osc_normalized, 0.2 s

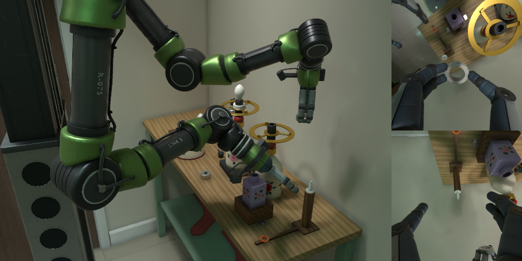R 462 -129 232, 66 18 -73, -26 97 1, 107, tips 0 -63 145, 12 61 146, -12 61 146. L 590 -19 347, -2 -5 -100, 45 89 -5, 35, tips 0 28 145, 12 -24 147, -12 -24 146. Base. Camera 58 -895 792, 21 87 -44, 97 -25 -3

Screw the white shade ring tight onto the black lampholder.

[0.000, 0.000, 0.000, 0.000, 0.000, 0.000, -0.70, 0.000, 0.000, 0.000, 0.000, 0.000, 0.000, 0.000, 0.000, 0.000, 0.001, -0.002, -0.001, 0.000, 0.000, 0.000, 0.69, 0.000, 0.000, 0.000, 0.000, 0.000, 0.000, 0.000, 0.000, 0.000, -0.072, 0.360, 0.000]
